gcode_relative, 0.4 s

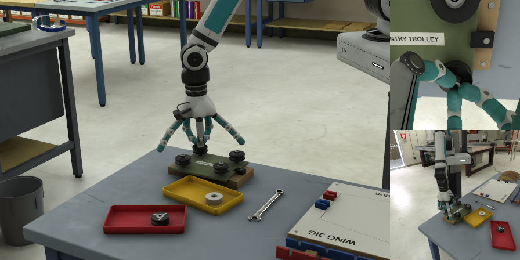R 600 -41 60, -2 5 -100, -17 -99 -5, 8, tips 0 -12 133, 110 -36 130, 7 10 132, -7 9 132, -112 -37 129. Base. Camera 965 1485 690, -21 -91 -35, -97 24 -4

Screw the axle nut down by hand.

G91 G1 X0.2 Y-0.2 Z-0.2 A-1.8 B1.8 C-44.6 S0.0
